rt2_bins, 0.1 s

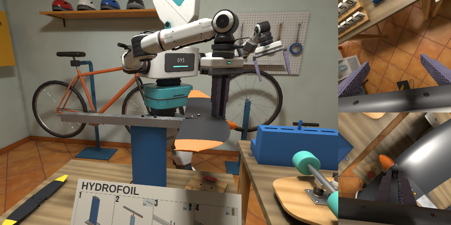R 614 -228 415, -1 0 -100, -10 -99 0, 16. L 458 392 483, 34 8 -94, -80 -50 -33, 128. Base. Camera 1020 -719 588, -77 57 -27, 59 81 1

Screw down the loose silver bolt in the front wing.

0 128 128 128 128 128 174 224 128 128 128 128 128 128 0 128 128 128
